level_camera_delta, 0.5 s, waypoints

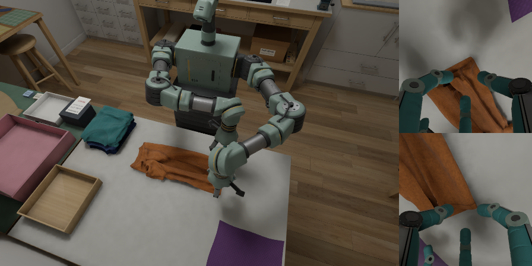R 102 777 455, -5 98 -18, 97 9 21, 41, tips 0 -29 147, 24 14 147, -25 14 147. L 77 778 316, 3 99 10, -29 10 -95, 42, tips 0 29 147, 25 -15 147, -25 -15 147. Base. Camera 863, 0 81 59, 100 0 0

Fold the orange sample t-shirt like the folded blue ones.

R497555491500500500499t500502500i500500499m501500499 L489557506500500499497t500498500i497501499m502502500 B500500500
